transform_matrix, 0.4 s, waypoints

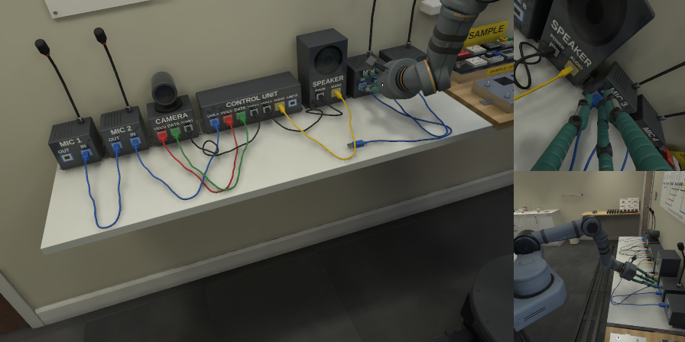R 621 -193 830, 58 -68 -46, 31 -33 89, 27. Base. Camera 437 888 1389, 38 -68 -63, -91 -41 -11
matrix: 0.753 0.313 0.579 0.621 0.658 -0.332 -0.676 -0.193 -0.020 0.890 -0.456 0.830; gripper: 0.027
base: 0.000 0.000 0.000

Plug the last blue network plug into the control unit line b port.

matrix: 0.400 0.422 0.814 0.585 0.916 -0.162 -0.366 -0.119 -0.022 0.892 -0.452 0.855
